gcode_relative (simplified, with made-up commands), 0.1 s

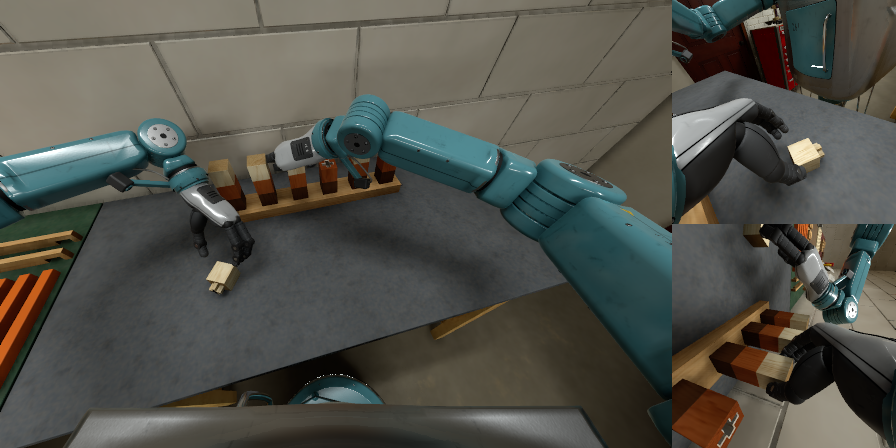R 588 94 142, 73 20 -65, -27 96 0, 34, tips 14 21 124, 21 70 125, 4 71 125. L 388 228 69, -49 11 -87, 23 97 0, 59, tips 15 -10 124, 21 -84 125, 4 -83 125. Base. Camera 165 -1 460, 61 0 -79, 0 -100 0

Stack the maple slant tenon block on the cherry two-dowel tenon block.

T1 G91 G1 X0.0 Y0.0 Z0.0 A0.0 B0.0 C0.0 S21.4
T1 M100 (thumb) 0.0 -8.1 1.0
T1 M100 (index) 0.1 5.1 1.0
T1 M100 (middle) -0.1 3.0 1.0
T2 G91 G1 X-4.1 Y0.2 Z-8.8 A0.0 B0.0 C0.0 S49.2
